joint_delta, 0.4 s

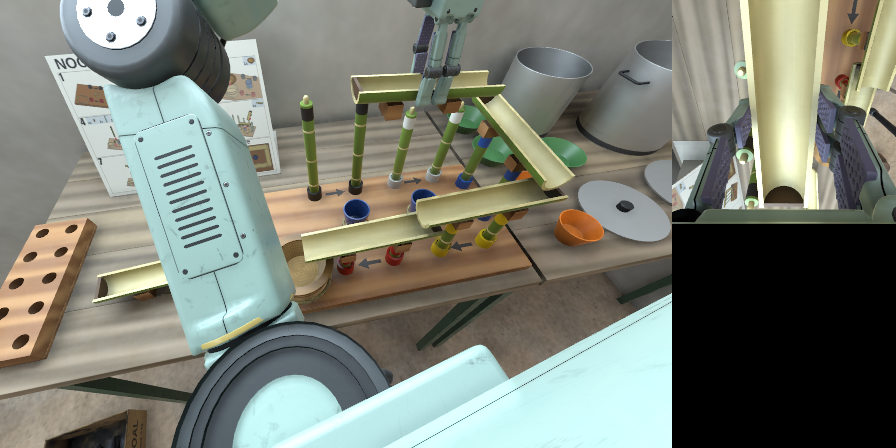R joints -9 122 70 86 57 109 12, 566 -315 297, -1 1 -100, -98 18 1, 52. Torso joints 589. Base. Head -22 54. Camera 224 -28 509, 55 -22 -81, -38 -93 0

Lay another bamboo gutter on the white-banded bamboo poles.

R638492584348558499551491 B500500500
